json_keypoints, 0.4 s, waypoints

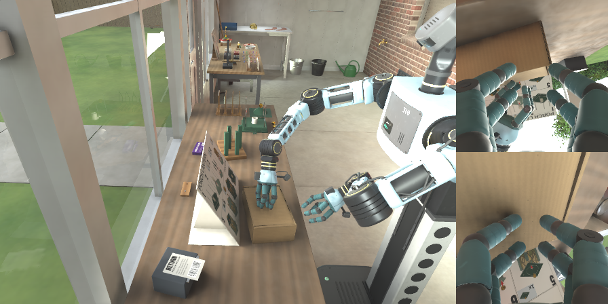R 527 18 110, 7 53 -84, -21 84 51, 20, tips 19 -19 132, 19 17 131, -19 16 131, -19 -16 131. L 367 58 111, 82 8 -57, 5 98 21, 36, tips 19 26 131, 19 -26 131, -19 -27 131, -19 27 131. Base. Camera 657 891 864, 2 -86 -51, -100 -3 2
{"right": {"points": [518.4, -45.7, 211.3, 531.3, 1.4, 99.9, 523.1, 34.4, 119.9], "thumb": [19.2, -19.2, 132.5], "index": [18.6, 16.6, 131.1], "middle": [-18.6, 15.6, 130.9], "ring": [-18.6, -16.1, 130.9]}, "left": {"points": [269.6, 48.1, 180.1, 368.9, 85.3, 117.3, 366.0, 30.6, 105.4], "thumb": [18.5, 26.4, 131.4], "index": [18.6, -25.8, 131.3], "middle": [-18.6, -26.6, 131.3], "ring": [-18.6, 27.0, 131.0]}, "base": [0.0, 0.0, 0.000]}

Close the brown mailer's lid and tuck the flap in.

{"right": {"points": [516.6, -51.9, 220.7, 531.6, -4.9, 109.5, 522.7, 29.3, 130.2], "thumb": [19.2, -20.2, 132.5], "index": [18.6, 16.7, 131.1], "middle": [-18.6, 15.9, 131.0], "ring": [-18.6, -15.9, 131.0]}, "left": {"points": [310.6, 148.6, 175.7, 423.2, 179.5, 136.4, 410.0, 135.3, 104.1], "thumb": [18.5, 26.4, 131.3], "index": [18.6, -25.7, 131.2], "middle": [-18.6, -26.5, 131.4], "ring": [-18.6, 26.1, 130.7]}, "base": [0.1, -0.1, 0.000]}
